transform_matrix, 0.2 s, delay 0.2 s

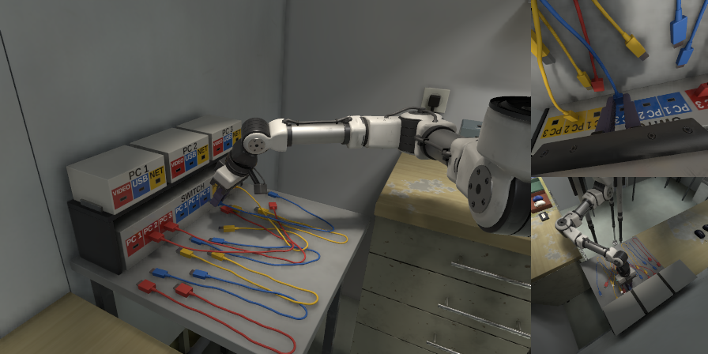R 847 -47 54, 49 10 -87, -20 98 0, 15. Base. Camera 250 507 502, 56 -71 -43, -77 -63 3
matrix: -0.852 -0.195 0.486 0.847 -0.170 0.981 0.096 -0.047 -0.496 -0.001 -0.869 0.054; gripper: 0.015
base: 0.000 0.000 0.000

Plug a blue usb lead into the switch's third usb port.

matrix: -0.851 -0.195 0.487 0.863 -0.170 0.981 0.096 -0.044 -0.497 -0.001 -0.868 0.055; gripper: 0.000
